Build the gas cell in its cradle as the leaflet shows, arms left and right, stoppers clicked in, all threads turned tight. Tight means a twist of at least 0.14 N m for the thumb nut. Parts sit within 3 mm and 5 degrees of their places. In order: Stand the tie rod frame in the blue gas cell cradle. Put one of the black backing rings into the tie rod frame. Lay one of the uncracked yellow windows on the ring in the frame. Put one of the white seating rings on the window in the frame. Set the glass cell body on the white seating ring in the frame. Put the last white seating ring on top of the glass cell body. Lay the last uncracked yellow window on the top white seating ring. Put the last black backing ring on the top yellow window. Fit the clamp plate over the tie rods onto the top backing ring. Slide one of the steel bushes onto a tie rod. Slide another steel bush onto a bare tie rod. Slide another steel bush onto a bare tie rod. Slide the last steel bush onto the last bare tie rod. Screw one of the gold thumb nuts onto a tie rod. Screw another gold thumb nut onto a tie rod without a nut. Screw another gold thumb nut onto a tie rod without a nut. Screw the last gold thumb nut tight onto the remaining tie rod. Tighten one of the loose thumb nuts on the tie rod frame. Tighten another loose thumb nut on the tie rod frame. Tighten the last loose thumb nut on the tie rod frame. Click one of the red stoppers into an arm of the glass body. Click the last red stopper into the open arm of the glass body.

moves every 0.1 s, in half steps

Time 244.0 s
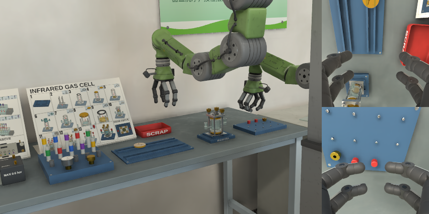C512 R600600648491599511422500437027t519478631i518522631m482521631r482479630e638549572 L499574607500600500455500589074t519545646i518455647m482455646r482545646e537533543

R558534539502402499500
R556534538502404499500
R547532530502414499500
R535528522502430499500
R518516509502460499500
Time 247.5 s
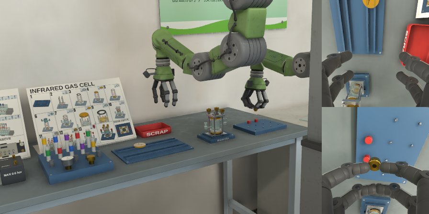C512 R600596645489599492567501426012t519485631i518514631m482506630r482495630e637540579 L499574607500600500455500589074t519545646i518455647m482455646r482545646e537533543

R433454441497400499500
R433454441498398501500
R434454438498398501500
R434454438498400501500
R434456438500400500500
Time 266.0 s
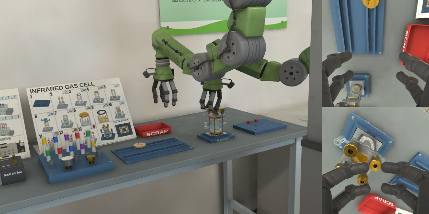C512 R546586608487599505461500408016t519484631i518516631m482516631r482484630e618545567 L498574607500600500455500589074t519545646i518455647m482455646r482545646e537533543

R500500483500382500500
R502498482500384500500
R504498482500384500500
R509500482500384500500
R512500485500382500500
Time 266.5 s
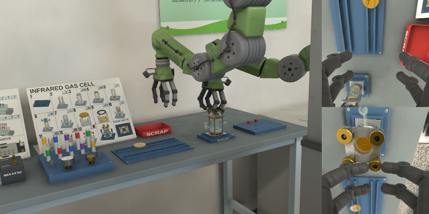C512 R547587603489599492560500420016t519484631i518516631m482516631r482484630e618541568 L498574607500600500455500589074t519545646i518455647m482455646r482545646e537533543

R515498488500382500500
R516498490500382500500
R516498492500382500500
R518498496500382500500
R519498500500382500500
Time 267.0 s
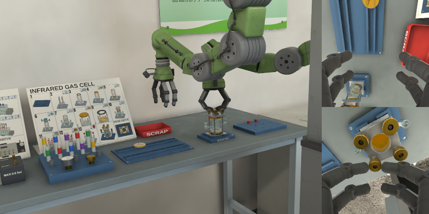C512 R551587602502599486599500512016t519484631i518516631m482516631r482484630e615534570 L498574607500600500455500589074t519545646i518455647m482455646r482545646e537533543

R520498502500382500500
R517498507500384500500
R516500509500382500500
R513498512500382500500
R509498514500382500500
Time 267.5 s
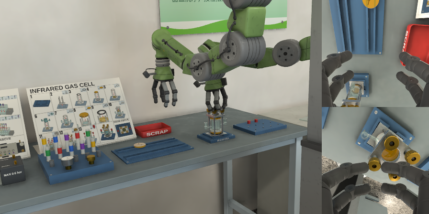C512 R554587605513599495539500592016t519484631i518516631m482516631r482484630e614527569 L498574607500600500455500589074t519545646i518455647m482455646r482545646e537533543

R505498513500390500500
R505500507500430500500
R503500503500472500500
R502498499
hold
Rt500503500i500497500m500497500r500502501
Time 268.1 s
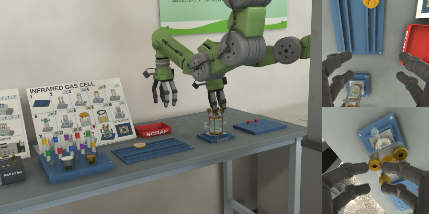C512 R555587606514599501497500600016t519484631i518516631m482516631r482484630e614525568 L498574607500600500455500589074t519545646i518455647m482455646r482545646e537533543

R502498499500502500500t500506500i500494500m500495500r500504501
Rm500495500r500505501
R504500499500504500500t500500499i500499499m500495500r500505500
R504502499500506500500m500495500r500506499
R504502499500510500500m500495500r500506499
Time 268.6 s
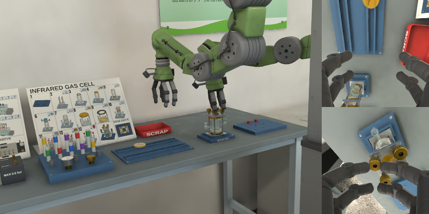C512 R555587606514599500500500600013t519485631i518514631m482509631r482490631e614525569 L498574607500600500455500589074t519545646i518455647m482455646r482545646e537533543

R503500497500522500500m500495500r500505500
R501498491500560500500t500503499i500497499m500498499r500502499
R497498486501598502500t500505498i500494497m500496496r500504497
R495500485500620500500m500496496
R493502486500624500500t500506497i500492496m500494496r500506496
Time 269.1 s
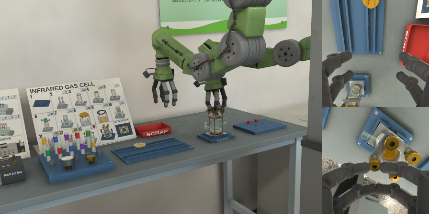C512 R554587604511599492558500582012t519485631i518514631m482506630r482494630e614528570 L498574607500600500455500589074t519545646i518455647m482455646r482545646e537533543

R490502489500624500500t500507497i500491496m500494497
R488502491500624500500i500490495m500493496r500507496
R486502496500624500500t500508496i500489495m500492496
R485502499500624500500
R486502503500624500500t500508495i500487493m500491495r500509495
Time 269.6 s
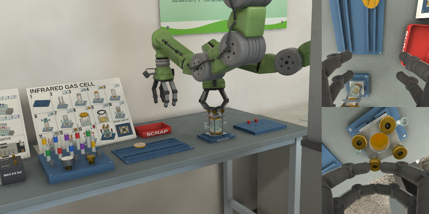C512 R550587602498599487599500485012t518486631i518514631m482506630r482494629e616536570 L498574607500600500455500589074t519545646i518455647m482455646r482545646e537533543

R487502507500624500500
R489502510500624500500t500509495i500485493m500489494r500510494
R492502513501624502500
R495502517501626502500
R498502518500624500500
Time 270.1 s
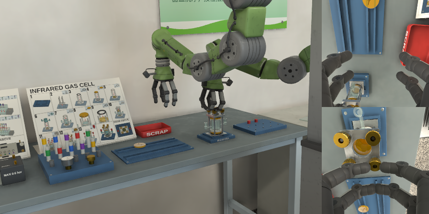C512 R546587605487599496530500405012t518486631i518514631m482505630r482494630e618543568 L498574607500600500455500589074t519545646i518455647m482455646r482545646e537533543

R502502518500624500500
R506502517500624500500
R510502516500624500500
R513502514502624499500
R515502514502624499500
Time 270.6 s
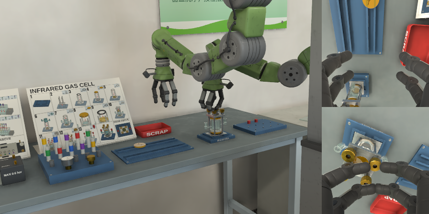C512 R547587609491599509428500431012t518486631i518514631m482505630r482494630e618546567 L498574607500600500455500589074t519545646i518455647m482455646r482545646e537533543

R519502510502624499500
R519502506502624499500
R520502502502624499500
R521502499500624500500
R521502495500624500500
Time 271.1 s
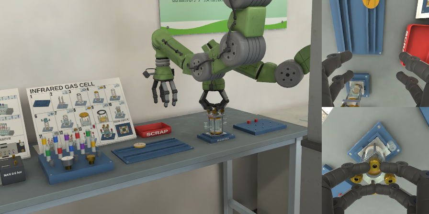C512 R552587610504599513406500533012t519486631i518514631m482505630r482494630e614546567 L498574607500600500455500589074t519545646i518455647m482455646r482545646e537533543

R518502492500624500500
R517502488501624497500
R514502485499624498500
R509502484499616498500
R507502489500576500500
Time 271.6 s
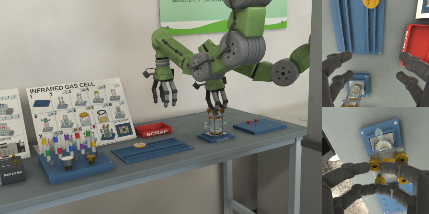C512 R555587607513599502486500599012t518486632i518514631m482505630r482494630e612545570 L498574607500600500455500589074t519545646i518455647m482455646r482545646e537533543

hold
R504502499
hold
Rt500508495i500489494m500492495r500508495
Rt500503498i500496498m500497498r500503498
R504500501499492498500t500499500i500501500m500501500r500499500
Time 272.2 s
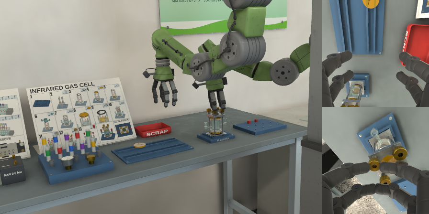C512 R555587606513599500499500600012t518485631i518513631m482506630r482494630e612544570 L498574607500600500455500589074t519545646i518455647m482455646r482545646e537533543

R502500506499452498500t500498500
R502500512502410499500t500498500i500503500m500502500r500498500
R498498513500386500500t500497500i500503500m500502500r500498500
R494498513500382500500t500496500i500504500m500506500r500494500
R491498510500382500500t500498499i500501499m500508500r500493500
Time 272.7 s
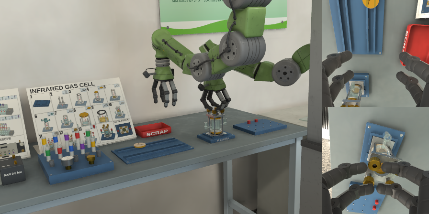C512 R553587610509599510425501566020t518481631i518517631m482510630r482489630e613545568 L498574607500600500455500589074t519545646i518455647m482455646r482545646e537533543

R490498508501384502500t500501499
R487498505501384502500t500503500r500496501
R486500503500384500500
R487500498500382500500m500501500
R487498494501382502500
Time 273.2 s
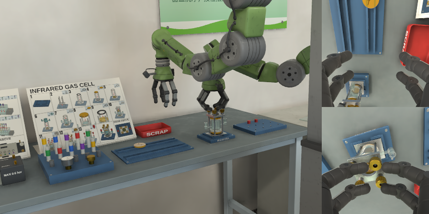C512 R549587611496599513405500468017t519483631i518517630m482516630r482484631e616546567 L498574607500600500455500589074t519545646i518455647m482455646r482545646e537533543

R488498491501384502500
R490498489500384500500
R493498486500382500500
R494498483500382500500
R498498484501384502500
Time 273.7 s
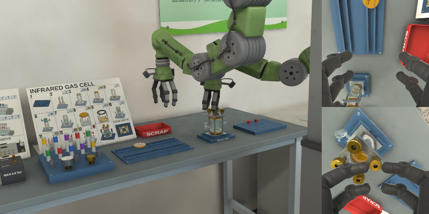C512 R546587607487599503480500402017t519484631i518517630m482516630r482484631e618545567 L498574607500600500455500589074t519545646i518455647m482455646r482545646e537533543

R500500483500384500500
R505498483500382500500
R509498484500382500500
R512498485500382500500
R514500487500382500500
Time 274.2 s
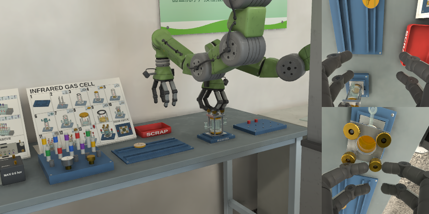C512 R547587603491599490575500434017t519484631i518517630m482516630r482484631e617541569 L498574607500600500455500589074t519545646i518455647m482455646r482545646e537533543

R516498490500384500500
R518498492500384500500
R518498496498382501500
R519500500500382500500
R518498504500382500500
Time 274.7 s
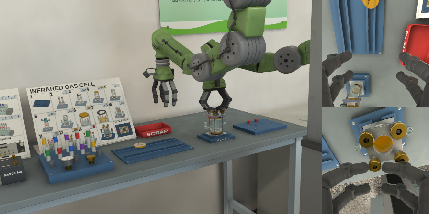C512 R552587602505599487595500532017t519484631i518517630m482516630r482484631e615533570 L498574607500600500455500589074t519545646i518455647m482455646r482545646e537533543

R517498507500382500500
R516498509500382500500
R512498511500384500500
R508498512500384500500
R505498513500390500500
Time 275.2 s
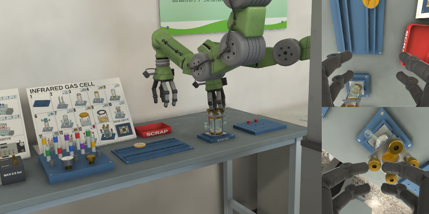C512 R555587605514599497520500598017t519484631i518517630m482516630r482484631e613527569 L498574607500600500455500589074t519545646i518455647m482455646r482545646e537533543

R505500509500428500500
hold
hold
hold
Rt500506499i500495500m500495500r500505499
Rr500505499
